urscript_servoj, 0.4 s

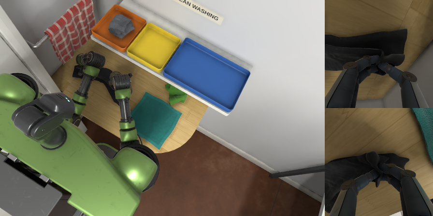R joints -41 15 105 11 -80 162, 470 134 53, 5 -1 -100, -50 -86 -2, 0, tips 0 -6 141, 12 7 143, -12 7 143. L joints 5 5 115 -54 -106 -101, 484 375 54, 16 22 -96, -23 96 18, 0, tips 0 6 141, 12 -6 144, -12 -5 144. Torso joints 549. Base. Camera 15 -260 1284, 37 9 -93, 50 -86 11
servoj([-0.7104, 0.2653, 1.8243, 0.1875, -1.3922, 2.8258]) # right
rq_move(255) # right
set_thumb([0.000, -0.006, 0.141]) # right
set_index([0.012, 0.007, 0.143]) # right
set_middle([-0.012, 0.007, 0.143]) # right
servoj([0.0932, 0.0832, 2.0057, -0.9496, -1.8426, -1.7608]) # left
rq_move(255) # left
set_thumb([0.000, 0.006, 0.141]) # left
set_index([0.012, -0.006, 0.144]) # left
set_middle([-0.012, -0.005, 0.144]) # left
set_torso([0.549])
set_base([0.000, 0.000, 0.0000])

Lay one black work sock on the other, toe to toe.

servoj([-0.7087, 0.2524, 1.8065, 0.2190, -1.3885, 2.8220]) # right
set_thumb([0.000, 0.013, 0.130]) # right
set_index([0.012, -0.009, 0.135]) # right
set_middle([-0.012, -0.008, 0.136]) # right
servoj([0.1402, 0.0921, 1.9892, -0.8819, -1.8978, -1.7641]) # left
set_thumb([0.000, -0.014, 0.129]) # left
set_index([0.012, 0.011, 0.135]) # left
set_middle([-0.012, 0.010, 0.136]) # left
set_base([0.000, 0.000, -0.0001])
